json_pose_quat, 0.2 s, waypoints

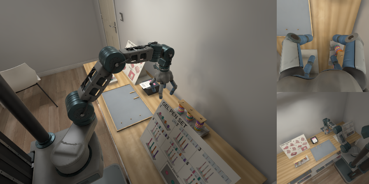R 635 153 192, 0 0 -100, 70 -71 1, 89, tips 0 -54 157, 53 0 157, 0 54 158, -54 0 157. Base. Camera 217 -404 757, 31 71 -64, 89 -45 -5
{"arm": {"position": [0.635, 0.153, 0.192], "rotation": [0.003, 0.925, 0.381, 0.002], "gripper": 0.089, "thumb": [0.000, -0.054, 0.157], "index": [0.053, 0.000, 0.157], "middle": [0.000, 0.054, 0.158], "ring": [-0.054, 0.000, 0.157]}, "base": [0.000, 0.000, 0.000]}

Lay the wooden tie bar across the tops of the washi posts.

{"arm": {"position": [0.634, 0.157, 0.191], "rotation": [0.001, 0.925, 0.381, 0.000], "index": [0.054, 0.000, 0.157]}}
